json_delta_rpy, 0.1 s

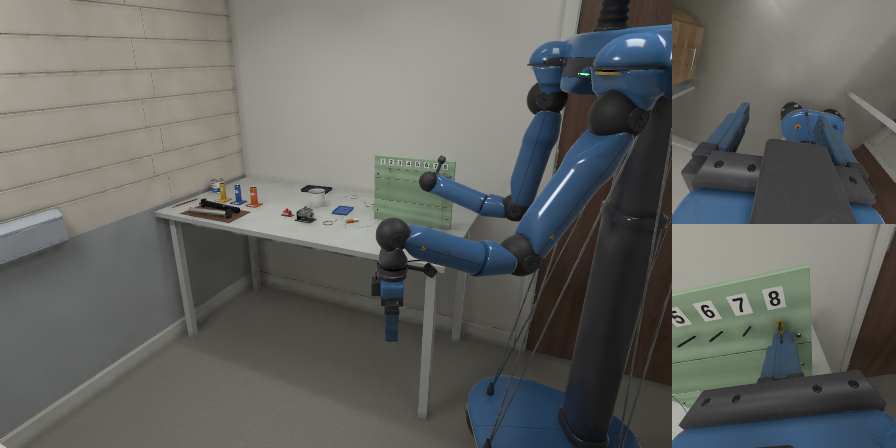R 323 -576 227, -37 -90 -23, -93 38 0, 2. L 560 349 134, 0 0 -100, 0 -100 0, 94. Base. Camera 595 1225 716, 9 -93 -36, -100 -9 -2

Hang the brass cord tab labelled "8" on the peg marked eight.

{"right": {"grip": 0.00}}
